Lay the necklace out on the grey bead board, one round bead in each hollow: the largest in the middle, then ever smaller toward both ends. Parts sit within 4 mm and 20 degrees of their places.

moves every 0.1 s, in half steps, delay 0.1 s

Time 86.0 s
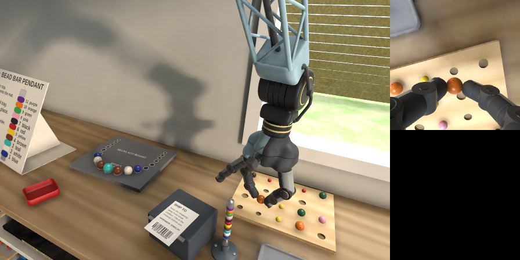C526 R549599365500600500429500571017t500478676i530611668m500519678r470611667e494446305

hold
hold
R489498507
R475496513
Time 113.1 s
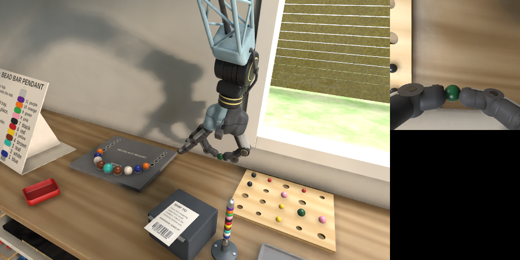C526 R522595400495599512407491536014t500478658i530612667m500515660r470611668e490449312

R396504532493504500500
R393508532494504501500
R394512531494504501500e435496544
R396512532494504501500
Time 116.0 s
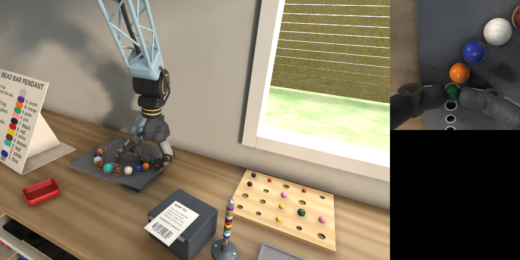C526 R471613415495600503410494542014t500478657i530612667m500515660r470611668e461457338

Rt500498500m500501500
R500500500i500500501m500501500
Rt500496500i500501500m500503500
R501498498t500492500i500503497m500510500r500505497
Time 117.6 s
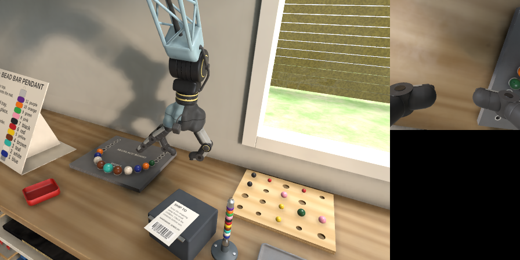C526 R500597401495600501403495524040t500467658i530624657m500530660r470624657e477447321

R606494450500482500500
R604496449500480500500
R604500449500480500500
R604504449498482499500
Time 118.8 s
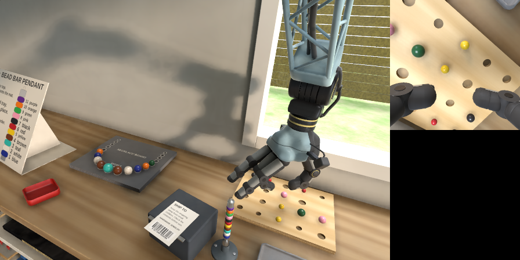C526 R562599371494600499402494483040t500467658i530624657m500530660r470624657e511462295

R549510478499490497500
R531506484500494500500
R516502493
hold
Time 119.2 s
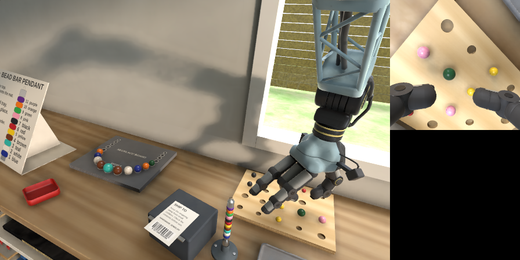C526 R576602364495600498403494475040t500467658i530624657m500530660r470624657e516468292

hold
hold
R499512502t500503500m500499500
R499528502t500506500m500495500
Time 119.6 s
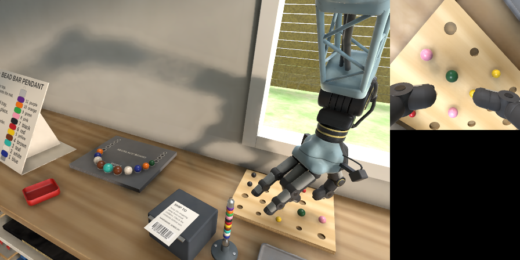C526 R576602364495600498403494475040t500467658i530624657m500530660r470624657e516469292

R498540503
R499542502t500504500m500495500
R499538502t500503500m500495500
R499534502m500495500
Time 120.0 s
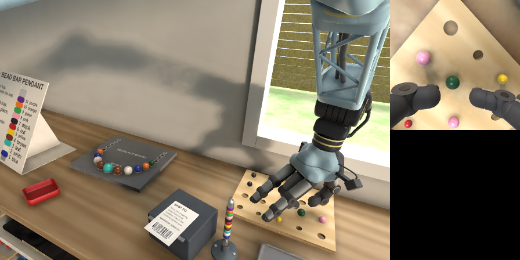C526 R576608365495600498403494475031t500472658i530624657m500526660r470624657e517473293

R499522502t500503500m500495500
R498514499t500503500m500495501
Rt500504500m500495501
Rt500504500m500495500
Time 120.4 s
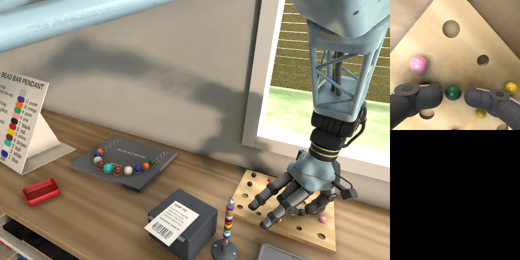C526 R576614365495600498403494475022t500475658i530624657m500520660r470624657e518477294

R500500500t500504499m500494499
Rt500504499m500498499
Rt500501499i500499501m500498499r500499501
Ri500495504m500497498r500495504
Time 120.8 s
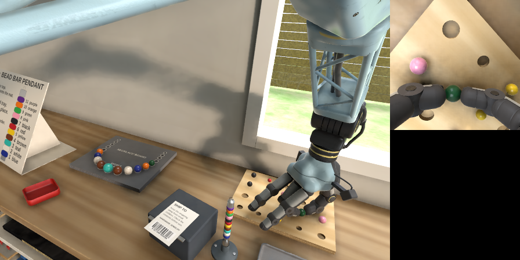C526 R576615365495600498403494475015t500478658i530624657m500516661r470624657e518477294

Rt500500499i500493506r500494505
Rt500502499i500493506m500496498r500493505
R500494500i500493505m500496499r500494505
R500488500
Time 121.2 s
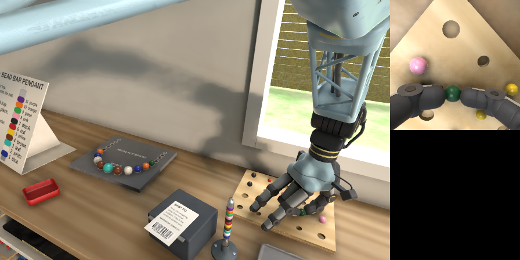C526 R576615365495600498403494475015t500477658i530618662m500516660r470619662e518477294

R500478500r500496503
R498472499i500497502r500495504
R498466499
R500464500
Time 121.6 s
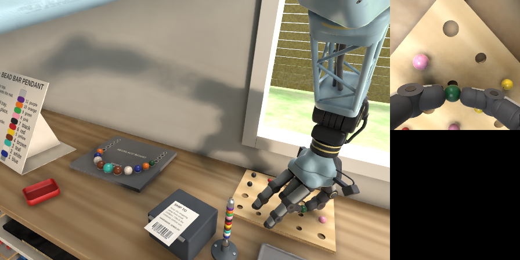C526 R576611365495600498403495475015t500478658i530613666m500515660r470613666e518474294

R500466500
R500474500
R500484500
hold
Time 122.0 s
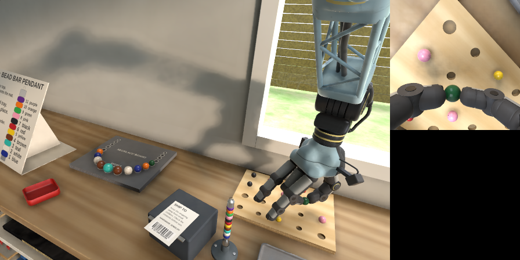C526 R576604365495600498403495475015t500478658i530611667m500515660r470611668e517470292

hold
R500500500
R497498501
R490496505
R478496512500502500500
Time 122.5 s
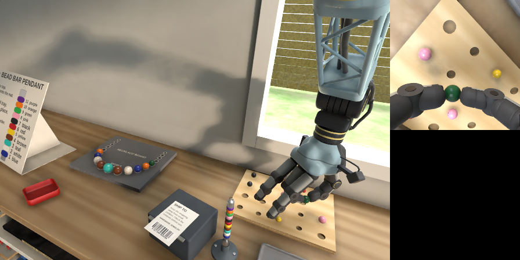C526 R576603365495600498403494475015t500478658i530611667m500515660r470611668e516469292

R459492521500506500500
R442490530501508498500
R425484538499510497500e461458532
R413484545498512499500e454458537
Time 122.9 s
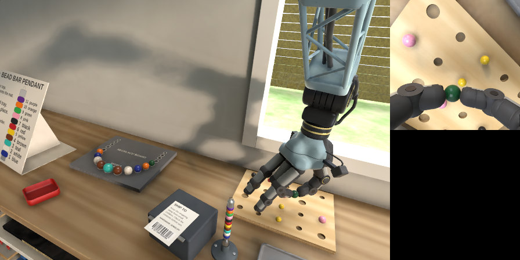C526 R568602369495600499403495478015t500478658i530611667m500515660r470611668e513465295

R405484551500512500500e451460538
R401484549500512500500
R401482549500512500500
R400484551500510500500
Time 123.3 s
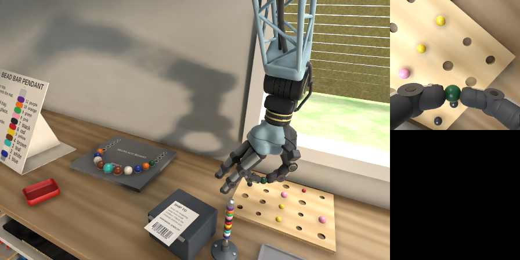C526 R549599379496600499401496487015t500478658i530611667m500515660r470611668e503456303

R401488549500510500500
R401490547500510500500
R401490547500510500500
R400492548500510500500
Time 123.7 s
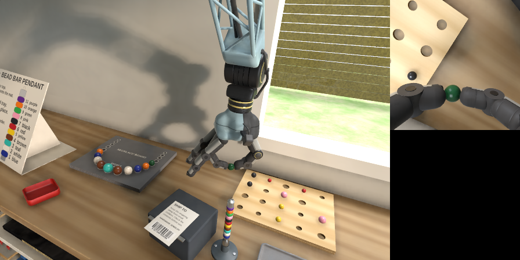C526 R528596389497600500400497495015t500478658i530611667m500515660r470611668e492450310

R399492546500510500500
R399494546500508500500
R399496546500508500500
R399498546500508500500
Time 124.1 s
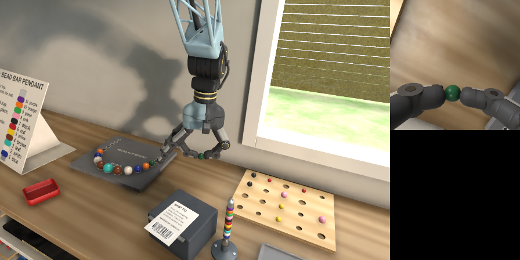C526 R507595399497600500400497502015t500478658i530611667m500515660r470611668e481447318

R397498545500508500500
R398500543500506500500
R398502543500506500500
R398504543500506500500e431502540
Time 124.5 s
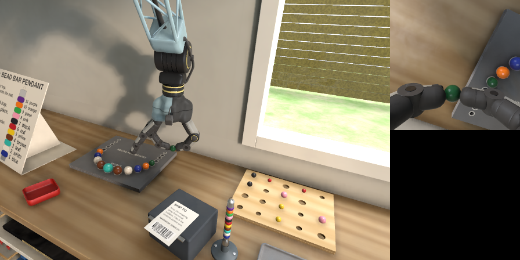C526 R486594409498600500400498508015t500478658i530611667m500515660r470611668e470445326

R398506543501508498500e431504540
R397506545501508498500
R398508543500506500500
R398510543500506500500
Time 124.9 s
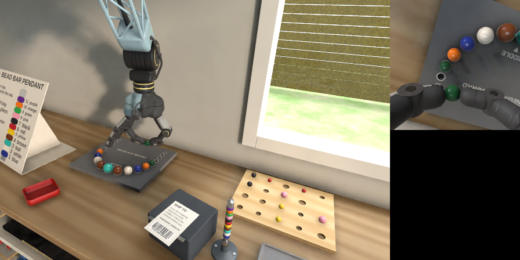C526 R468595417499600500401499513015t500478658i530611667m500515660r470611668e456446334

R398514543501506498500
R398514543501506498500
R402514540500506500500
R409514537500506500500
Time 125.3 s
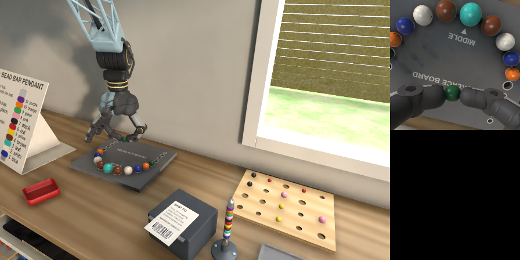C526 R444598427500600500402500518015t500478658i530611667m500515660r470611668e443450341

R422514531500506500500
R437510527501504498500
R456506518
R471504513500502500500
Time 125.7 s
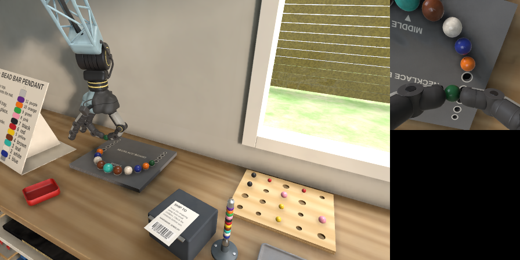C526 R427601434500600500402500522015t500478658i530611667m500515660r470611668e433456346

R485502505
hold
hold
hold
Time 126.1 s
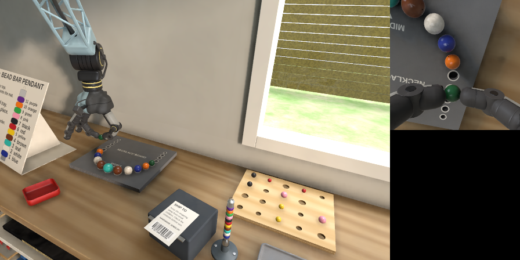C526 R423602436500600500403501523015t500478658i530611667m500515660r470611668e430457348

R501510503
R500524504
R500534504
R501538503
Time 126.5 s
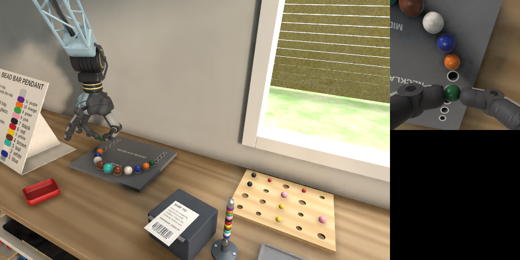C526 R423603436500600500403500523015t500478658i530611667m500515660r470611668e430459349

R502534501
R500530500
R499522502
R500514500
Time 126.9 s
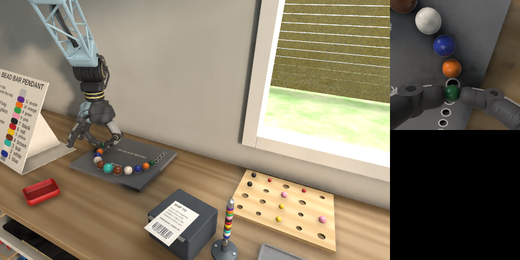C526 R423611437500600499403500523015t500478658i530611667m500515660r470611668e430464351

hold
R501502498
R500500500
hold
Rt500501499
R500500500t500501500m500499500
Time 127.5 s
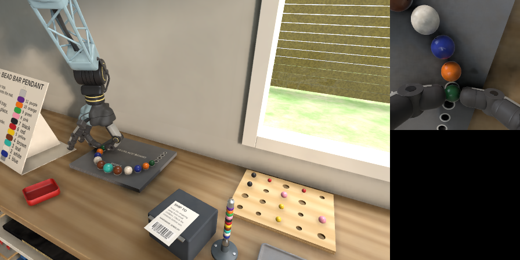C526 R423613437500600500403500523015t500478658i530611667m500515660r470611668e430465352

R500502500t500499500m500501500
hold
Rt500499500m500501500
Rt500498500m500501500
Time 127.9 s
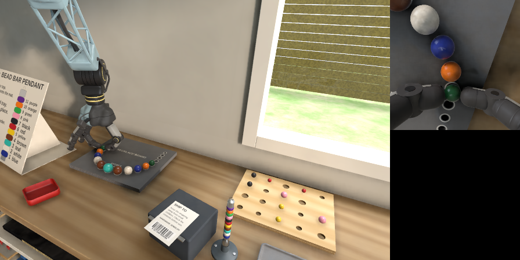C526 R423613437500600500403500523017t500477658i530611667m500516661r470611668e430465352

Rt500496500m500504500
Rt500492500i500504497m500509500r500504497
R501498498t500491500i500509494m500511500r500509493
R501488498i500511492m500510500r500511492
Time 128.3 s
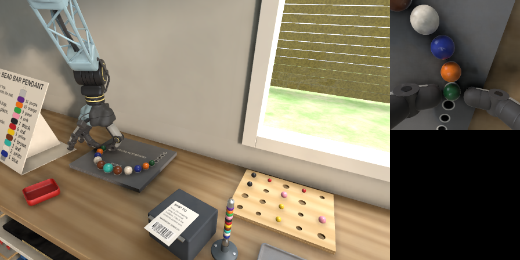C526 R423613437500600500403500523027t500472658i530613666m500522661r470613667e430465352

R501478498t500497500i500508493r500509493
R504464498t500500499i500504496r500506495
R512456496t500501500i500505496
R538452488500502500500i500503497m500500499
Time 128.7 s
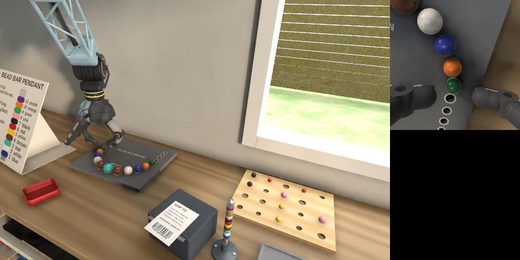C526 R424609437500600500403500523039t500467658i530619662m500530661r470623658e431462350

R565456474i500503497r500502498
R588464468i500505496e545460469
R597474461501502503500i500503497r500503497e552466469
R601480462501504503500e558472470
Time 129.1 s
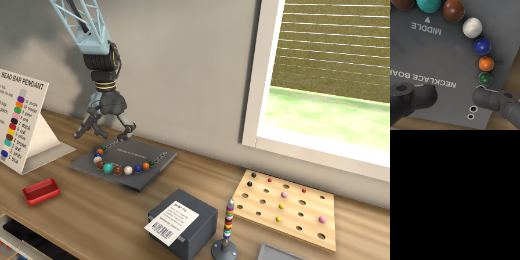C526 R438600431500600500403500524038t500468658i530620661m500530660r470622659e437454345

R604482461i500505496e561478470
R604486461499502502500i500505496
R604490461499504502500
R604490461i500504496
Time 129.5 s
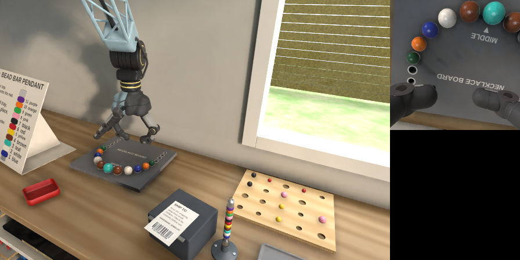C526 R459596423499600501403498526038t500468658i530622659m500530660r470622659e449449338

R604492461500504500500i500502498
R604494461
R604496461500502500500
R604496461500502500500
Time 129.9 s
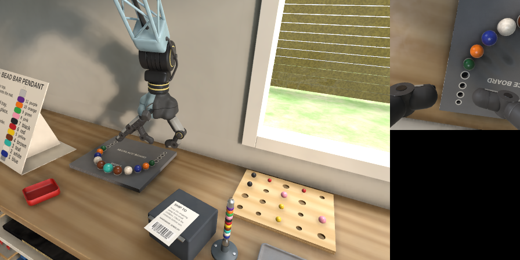C526 R481595415498600501404498528038t500468658i530625657m500530660r470622659e462447331

R604498461500504500500
R604500461499504502500
R604502461
R604502461502504501500
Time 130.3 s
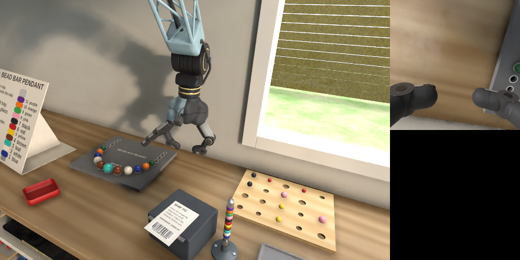C526 R503595406497600501405497530038t500468658i530625657m500530660r470622659e474448325

R604504461
R606506462500504500500
R606508462
R603510463500502500500
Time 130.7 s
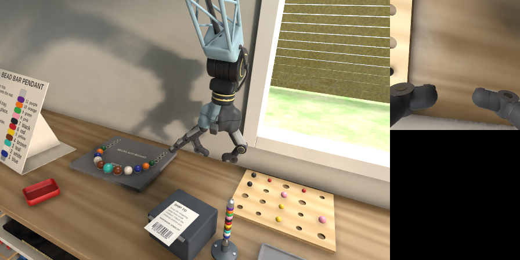C526 R524596398497600501405496532038t500468658i530625657m500530660r470622659e485451318

R603510463502502501500e548528476
R604514461502504501500
R605516464
R600516463500504500500
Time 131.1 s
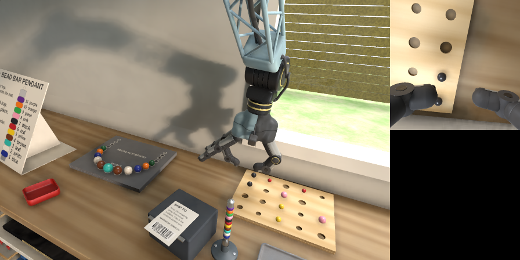C526 R546598390496600502406495534038t500468658i530625657m500530660r470622659e496458313

R595514467
R581514472500502500500
R566510477
R547508482501502498500
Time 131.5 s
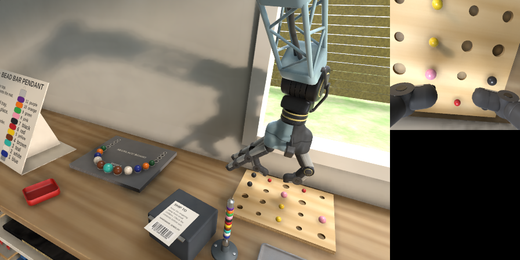C526 R564601384495600502407494535038t500468658i530625657m500530660r470622659e505467308

R531504488
R515504495
R506500499
R500500500500500500500
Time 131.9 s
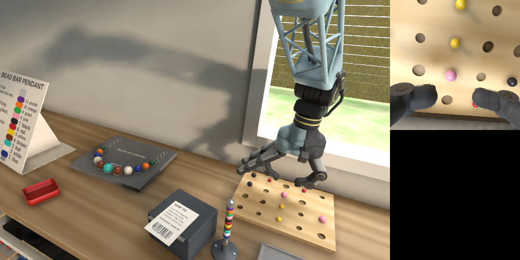C526 R570603382495600502407495536038t500468658i530625657m500530660r470622659e509471306

hold
hold
R500512500t500502500m500499500r500503497
R500526500t500505500m500495500
R500540500
